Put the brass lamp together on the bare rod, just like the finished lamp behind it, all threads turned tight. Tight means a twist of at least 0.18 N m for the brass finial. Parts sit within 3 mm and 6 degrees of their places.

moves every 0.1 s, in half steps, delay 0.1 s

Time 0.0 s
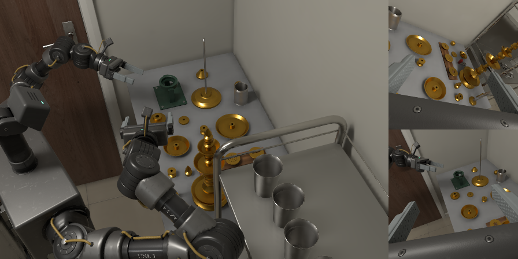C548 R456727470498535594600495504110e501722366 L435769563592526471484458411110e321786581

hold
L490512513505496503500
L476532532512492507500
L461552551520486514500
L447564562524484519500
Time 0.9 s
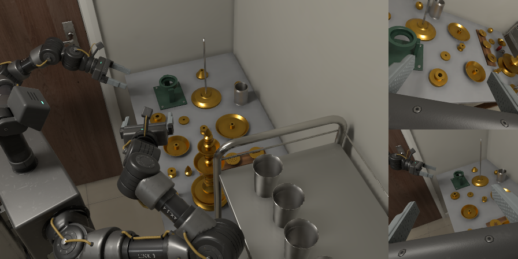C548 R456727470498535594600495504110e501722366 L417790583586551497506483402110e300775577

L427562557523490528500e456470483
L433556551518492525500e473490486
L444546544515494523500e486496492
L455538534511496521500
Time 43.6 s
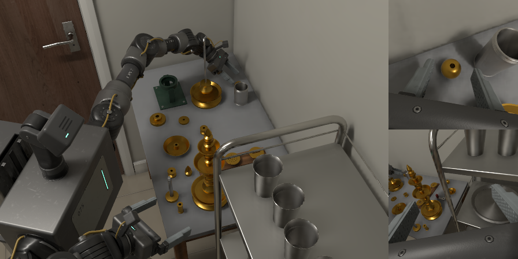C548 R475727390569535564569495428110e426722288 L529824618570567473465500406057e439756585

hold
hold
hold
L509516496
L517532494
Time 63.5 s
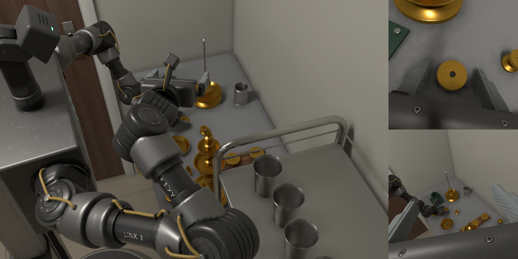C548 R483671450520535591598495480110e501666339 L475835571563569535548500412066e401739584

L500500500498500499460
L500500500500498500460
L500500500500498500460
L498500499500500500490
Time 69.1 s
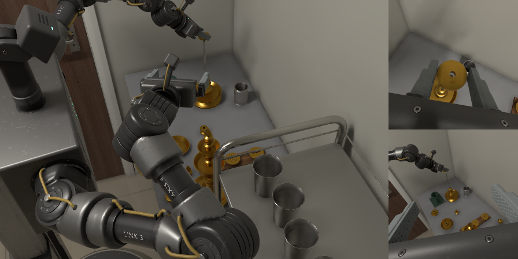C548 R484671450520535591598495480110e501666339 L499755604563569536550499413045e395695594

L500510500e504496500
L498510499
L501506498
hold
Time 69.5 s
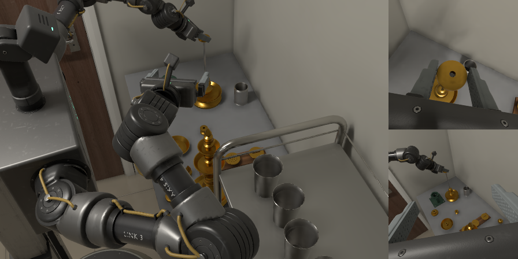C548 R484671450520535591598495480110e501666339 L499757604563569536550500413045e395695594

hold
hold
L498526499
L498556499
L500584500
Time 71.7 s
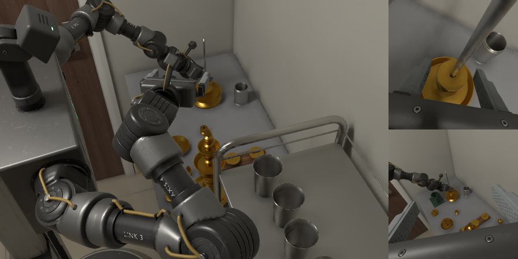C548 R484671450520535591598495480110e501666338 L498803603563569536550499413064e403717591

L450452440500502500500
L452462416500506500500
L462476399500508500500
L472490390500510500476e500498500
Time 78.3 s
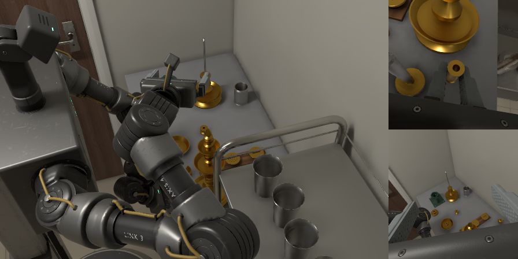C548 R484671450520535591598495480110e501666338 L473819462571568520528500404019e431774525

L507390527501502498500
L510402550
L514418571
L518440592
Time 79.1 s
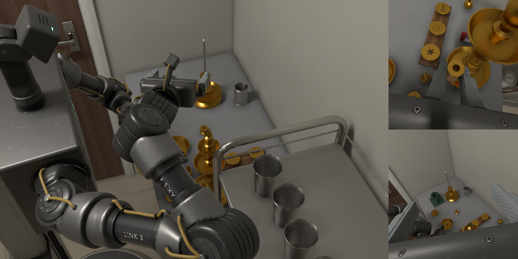C548 R484671450520535591598495480110e501666338 L480793495571567520527500404019e411773549

L523480611500494500500
L524478609500490500500
L526472609501486498500
L526466609501480498500
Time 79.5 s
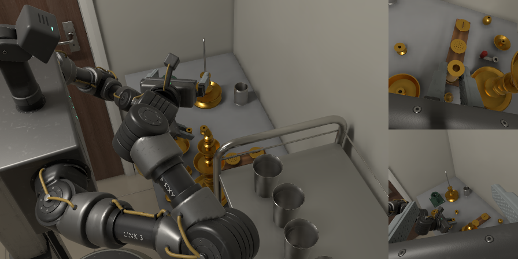C548 R483671450520535591598495480110e501666338 L485789515570568524533500405019e398772558

L526460606501478498500
L524454605500474500500
L524448605500472500500
L522446604500470500500
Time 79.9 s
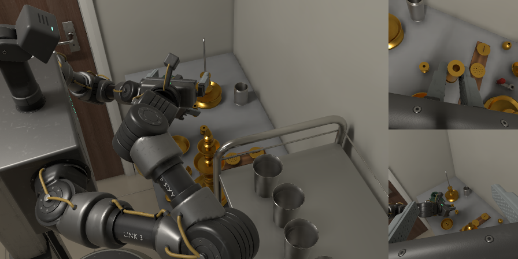C548 R483671450520535591598495480110e501666338 L490779538564568536550499413019e394777553

L521444603501472498500
L519444602501472498500
L517444601500474500500
L513444600502476501500
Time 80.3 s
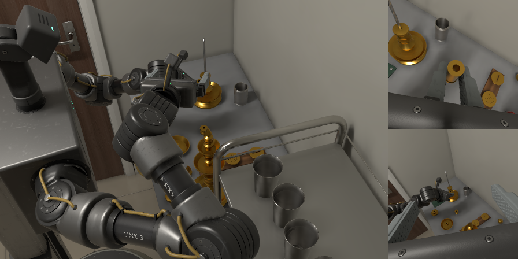C548 R484671450520535591598495480110e501666339 L494768559557567547565499424019e401775553

L510444601502476501500
L510446601500478500500
L508448600500478500500e535468523
L507448602500480500500e534462529
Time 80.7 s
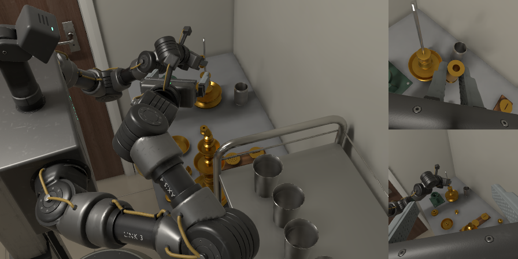C548 R484671450520535591598495480110e501666339 L496758579549567556575500434019e409770556

L505448605503480499500e532458533
L506454604500480500500e531462526
L505462598500482500500e527462525
L504478576500486500500
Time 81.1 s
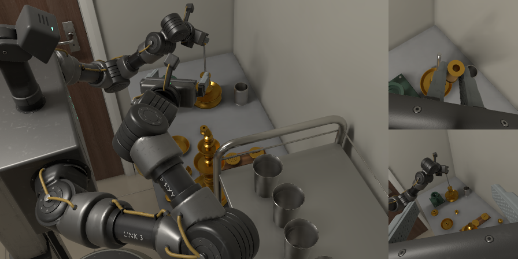C548 R484671450520535591598495480110e501666338 L498750597542568561582500443019e415762561

L502496552501490498500
L501512526
L499520509
L500516500
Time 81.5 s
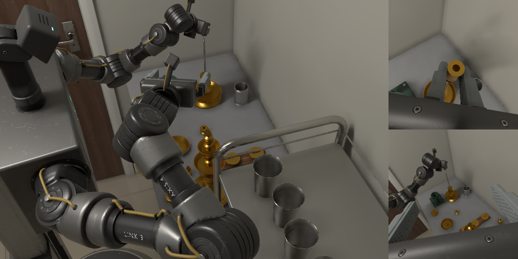C548 R484671450520535591598495480110e501666339 L498751605539567563585499447019e415761562

hold
hold
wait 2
L498500499501500503500
L498500496
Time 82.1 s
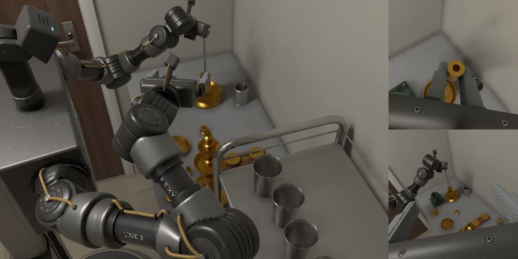C548 R484671450520535591598495480110e501666339 L498752605539567563585500447019e414761562

L498502496501500503500
L499504497499500502500
L500508500
L500508500
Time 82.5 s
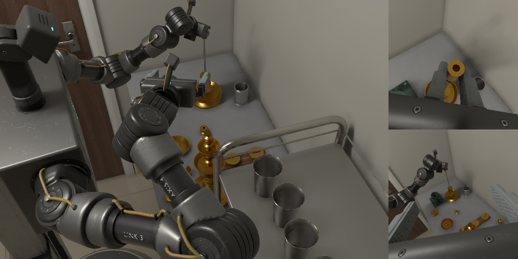C548 R484671450520535591598495480110e501666339 L498753604538568563585501447019e414761562

L500510500
L498510499
L498510499
L500508500
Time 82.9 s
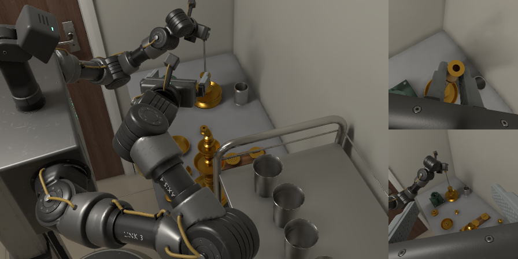C548 R484671450520535591598495480110e501666339 L498755604538568563585501447019e413762562

L500506500
hold
hold
hold
L500526500
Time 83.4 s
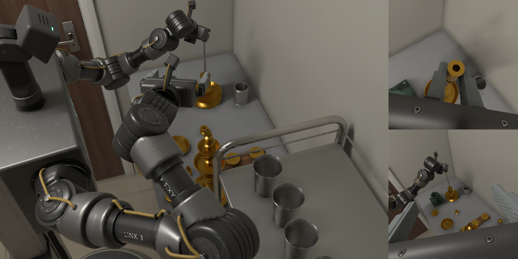C548 R484671450520535591598495480110e501666339 L498756604538568563585501447019e413763562

L500554500
L498580499
L498590499
L498598499
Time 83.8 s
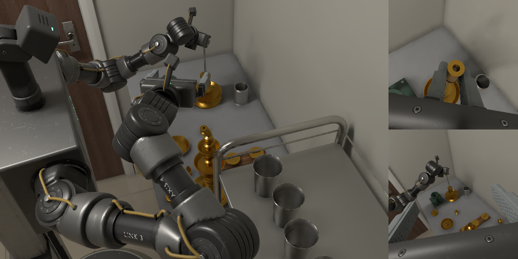C548 R484671450520535591598495480110e501666339 L498767604538568563585501447019e408767560

L500598500
L500594500
L498586499e482520483
L498574499
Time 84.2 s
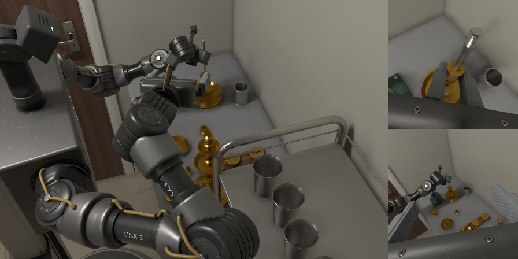C548 R484671450520535591598495480110e501666339 L498787604538568563585501447019e403771558

L501560498
L501546498
L498532499500500500516
L498518499
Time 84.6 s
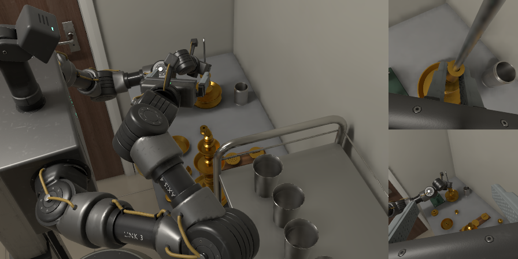C548 R484671450520535591598495480110e501666339 L498799604538568563585501447019e401773556

hold
hold
hold
hold
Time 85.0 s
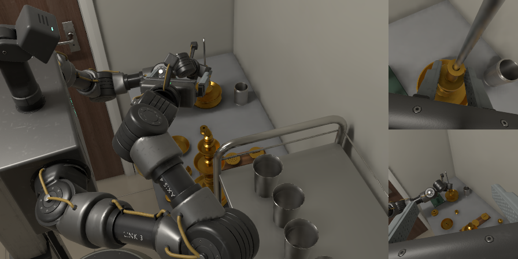C548 R484671450520535591598495480110e501666339 L498800604538568563585501447035e401773556

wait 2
L487478478
L474456454500502500500
L459450427500506500500
L451460410499510502500
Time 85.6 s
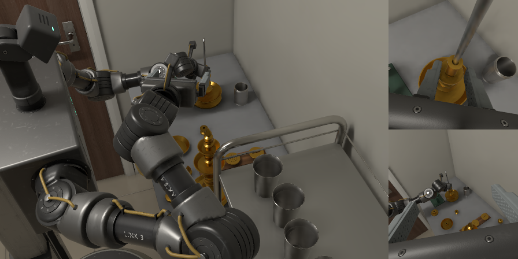C548 R484671450520535591598495480110e501666339 L494795599539568562584501446035e396773558

L448482399497518501500
L448502395497522501505
L452520393496528502500
L454530394496530502500
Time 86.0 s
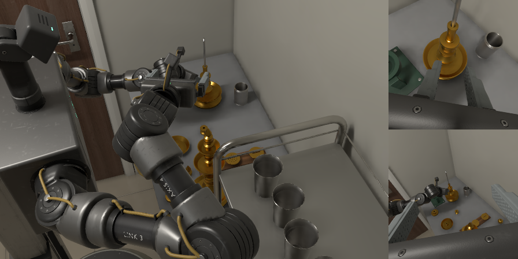C548 R484671450520535591598495480110e501666338 L483792576547569555575501434040e383773561

L455542395496532502500
L456548397498534503500
L460556399498534503500
L461564400496534502500
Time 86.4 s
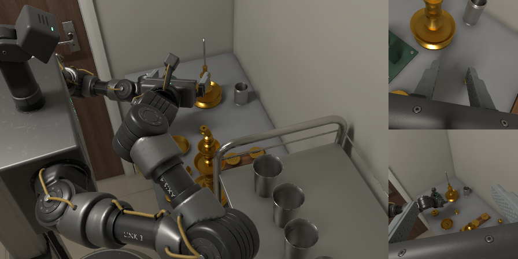C548 R483671450520535591598495480110e501666339 L475800558556570544561501421040e373770564

L460572407496532502500e505464538
L459578408496530502500e504496505
L463574425499524502500e494512487
L470570436499520502500
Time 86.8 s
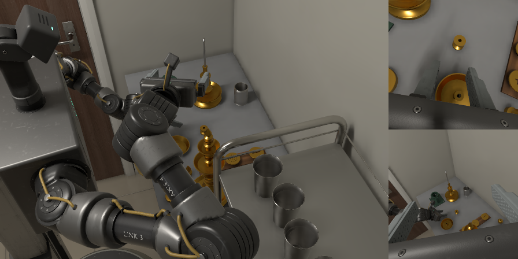C548 R484671450520535591598495480110e501666339 L467816539563572529541500409040e372767567

L481562458500514500500
L488554477500510500500
L495534488
hold
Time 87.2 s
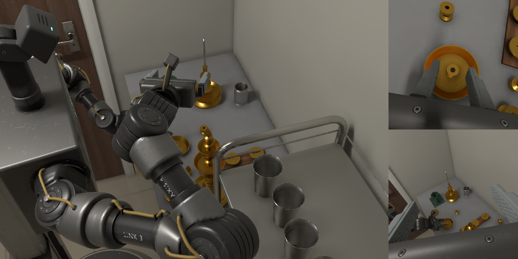C548 R483671450520535591598495480110e501666339 L464826533565572524534500406040e370770564

hold
hold
hold
L510518506
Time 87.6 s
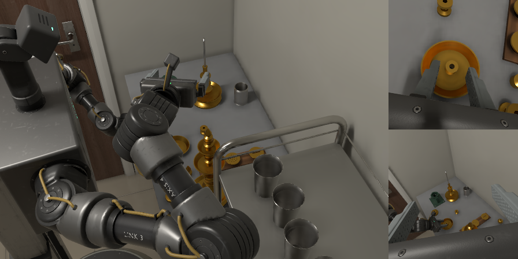C548 R484671450520535591598495480110e501666339 L464827533565572524534500406040e370770564

L520534509
L522538510
L517530507
L508518502
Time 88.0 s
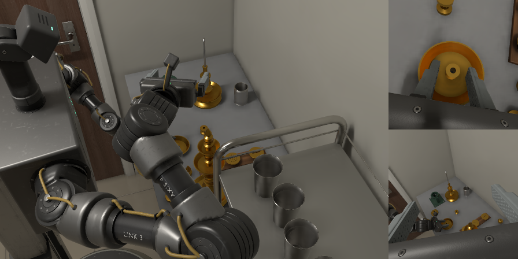C548 R484671450520535591598495480110e501666339 L467832534565572524535500406040e373771563

hold
hold
L500500500500500500460
hold
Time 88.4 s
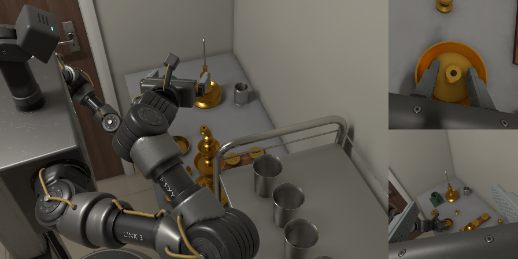C548 R483671450520535591598495480110e501666339 L468834534565572524535500406040e373771563

hold
hold
hold
hold
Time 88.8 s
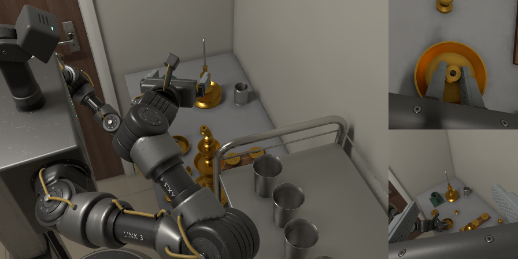C548 R484671450520535591598495480110e501666339 L468834534565572524535500406021e373771563

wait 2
L500472500
L501444503
L509414512500502500500
L513400522500504500500
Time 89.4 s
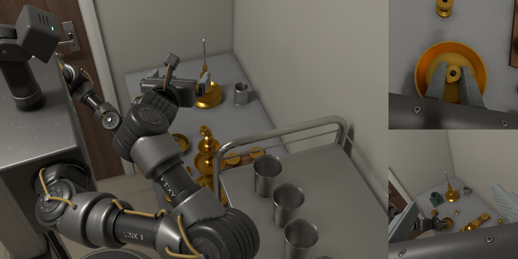C548 R484671450520535591598495480110e501666339 L468825535565573523534500406021e373768566

L518398532498504499500e520422572
L522406538498506499500e537402582
L525410545500506500500e553388583
L522414550500506500500e557390564
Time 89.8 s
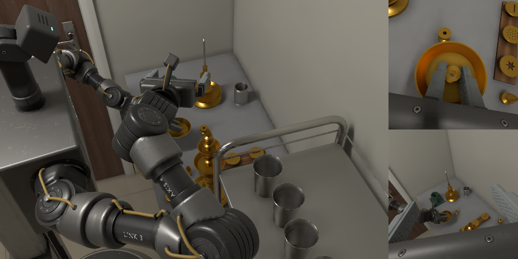C548 R483671450520535591598495480110e501666338 L472808541566572521531499405021e379751581

L521412554e551402551
L522410557502504501500e542412539
L524404561
L525402564500502500500
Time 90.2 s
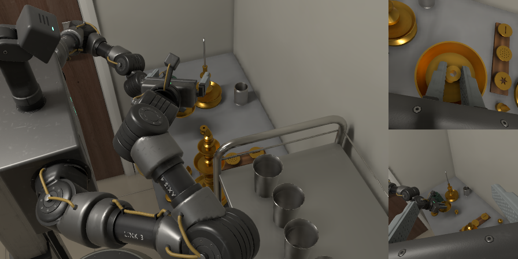C548 R484671450520535591598495480110e501666339 L477791551567572519527500404021e388733589

L526402566
L526402566
L526402566500500500500
L526404566
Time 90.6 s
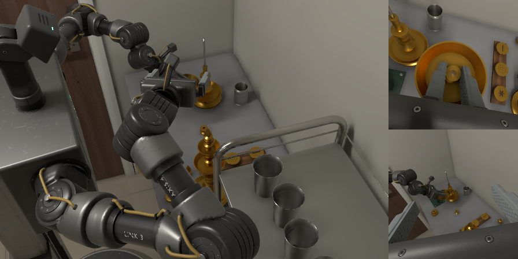C548 R484671450520535591598495480110e501666339 L482772564567572518527499404021e388720593

L525408568
L527410572
L529416577502498501500
L532426584503496499500
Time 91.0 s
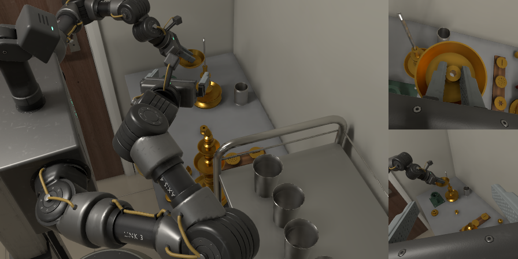C548 R484671450520535591598495480110e501666339 L487754578566573518526499404021e389712594

L538444590501494498500
L539470595
L538494590500496500500
L528516570501496498500
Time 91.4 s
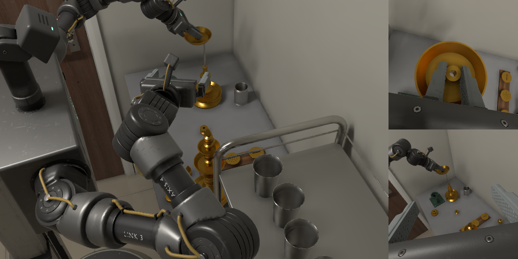C548 R484671450520535591598495480110e501666339 L495745595566573520529499404021e393710594

L517530542501496498500
L506538517
L502532504
hold
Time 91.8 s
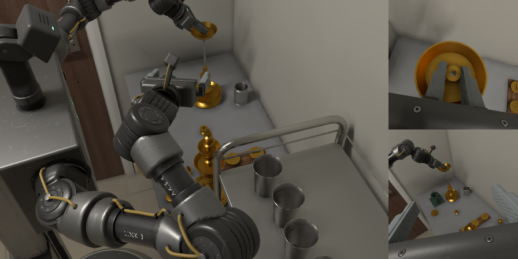C548 R484671450520535591598495480110e501666339 L499752604566572521531499405021e393713594

hold
hold
hold
L498498499
hold
hold
L499498497
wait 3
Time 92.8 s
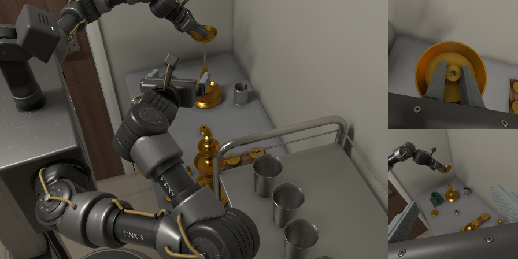C548 R484671450520535591598495480110e501666339 L499753603566572521531500405021e393713594

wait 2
L498500499
L498504499
L498508499
L498508499
L498508499
